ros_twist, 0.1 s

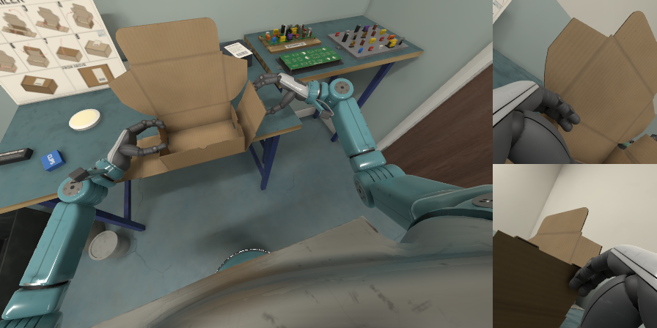R 574 -207 876, 18 81 -56, 53 41 75, 62, tips 15 8 124, 21 85 125, 4 86 125. L 550 106 860, -3 -100 -3, -99 4 -14, 61, tips 20 -10 125, 21 -86 126, 6 -86 125. Base. Camera 186 -22 1219, 48 -17 -86, -33 -94 0

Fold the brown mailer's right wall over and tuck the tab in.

right_twist: {linear: {x: 0.039, y: 0.076, z: 0.024}, angular: {x: -0.50, y: -0.96, z: 0.25}}
right_gripper: {position: 0.062}
right_thumb: {thumb_x: 0.000, thumb_y: 0.000, thumb_z: 0.000}
right_index: {index_x: -0.004, index_y: 0.010, index_z: 0.007}
right_middle: {middle_x: 0.000, middle_y: 0.000, middle_z: 0.000}
left_twist: {linear: {x: 0.000, y: 0.000, z: 0.000}, angular: {x: 0.00, y: 0.00, z: 0.00}}
left_gripper: {position: 0.064}
left_thumb: {thumb_x: 0.000, thumb_y: 0.000, thumb_z: 0.000}
left_index: {index_x: 0.000, index_y: 0.000, index_z: 0.000}
left_middle: {middle_x: 0.000, middle_y: 0.000, middle_z: 0.000}
cmd_vel: {linear: {x: 0.000, y: 0.000}, angular: {z: 0.00}}
